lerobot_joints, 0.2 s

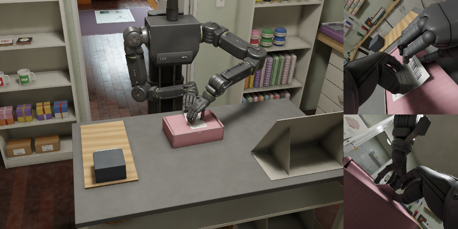R joints 1 -2 -56 107 90 74 -115, 445 5 104, 79 -34 -52, 53 -7 85, 20, tips 13 23 105, 18 55 105, 3 56 105, -10 56 102, -23 58 92. L joints 79 34 -91 97 93 -48 -22, 494 15 86, 0 0 -100, -17 99 0, 44, tips 12 -11 104, 17 -67 105, 4 -68 105, -11 -68 102, -23 -70 92. Torso joints 752. Base. Camera 1842 -432 975, -83 20 -52, 23 97 1
{"right_j1.pos": 1.3, "right_j2.pos": -1.5, "right_j3.pos": -56.2, "right_j4.pos": 107.4, "right_j5.pos": 90.0, "right_j6.pos": 73.7, "right_j7.pos": -115.4, "right_grip.pos": 25, "right_thumb_x.pos": 12.9, "right_thumb_y.pos": 22.8, "right_thumb_z.pos": 105.1, "right_index_x.pos": 17.8, "right_index_y.pos": 55.5, "right_index_z.pos": 105.1, "right_middle_x.pos": 3.3, "right_middle_y.pos": 55.8, "right_middle_z.pos": 105.1, "right_ring_x.pos": -10.4, "right_ring_y.pos": 55.9, "right_ring_z.pos": 102.4, "right_little_x.pos": -23.3, "right_little_y.pos": 58.1, "right_little_z.pos": 91.9, "left_j1.pos": 78.9, "left_j2.pos": 34.1, "left_j3.pos": -91.3, "left_j4.pos": 97.2, "left_j5.pos": 93.0, "left_j6.pos": -48.4, "left_j7.pos": -22.0, "left_grip.pos": 55, "left_thumb_x.pos": 12.3, "left_thumb_y.pos": -10.7, "left_thumb_z.pos": 104.3, "left_index_x.pos": 17.4, "left_index_y.pos": -67.4, "left_index_z.pos": 105.3, "left_middle_x.pos": 3.5, "left_middle_y.pos": -68.0, "left_middle_z.pos": 105.0, "left_ring_x.pos": -10.7, "left_ring_y.pos": -68.1, "left_ring_z.pos": 102.3, "left_little_x.pos": -23.3, "left_little_y.pos": -69.7, "left_little_z.pos": 91.7, "t1.pos": 752.2, "forward.pos": 0.0, "left.pos": 0.0, "turn_left.pos": 0.0}

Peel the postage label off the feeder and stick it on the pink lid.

{"right_j1.pos": -0.9, "right_j2.pos": -1.1, "right_j3.pos": -57.0, "right_j4.pos": 109.7, "right_j5.pos": 88.4, "right_j6.pos": 73.9, "right_j7.pos": -116.1, "right_grip.pos": 25, "right_thumb_x.pos": 12.7, "right_thumb_y.pos": 23.2, "right_thumb_z.pos": 104.1, "right_index_x.pos": 17.8, "right_index_y.pos": 55.2, "right_index_z.pos": 105.4, "right_middle_x.pos": 3.3, "right_middle_y.pos": 55.4, "right_middle_z.pos": 105.0, "right_ring_x.pos": -10.4, "right_ring_y.pos": 56.1, "right_ring_z.pos": 102.4, "right_little_x.pos": -23.3, "right_little_y.pos": 58.2, "right_little_z.pos": 91.9, "left_j1.pos": 78.5, "left_j2.pos": 34.0, "left_j3.pos": -91.6, "left_j4.pos": 97.0, "left_j5.pos": 92.7, "left_j6.pos": -48.2, "left_j7.pos": -22.1, "left_grip.pos": 54, "left_thumb_x.pos": 12.6, "left_thumb_y.pos": -11.5, "left_thumb_z.pos": 104.1, "left_index_x.pos": 18.3, "left_index_y.pos": -68.0, "left_index_z.pos": 105.8, "left_middle_x.pos": 3.6, "left_middle_y.pos": -67.4, "left_middle_z.pos": 105.2, "left_ring_x.pos": -10.7, "left_ring_y.pos": -67.5, "left_ring_z.pos": 102.3, "left_little_x.pos": -23.2, "left_little_y.pos": -69.2, "left_little_z.pos": 91.6, "t1.pos": 751.4, "forward.pos": 0.0, "left.pos": -0.2, "turn_left.pos": 0.0}
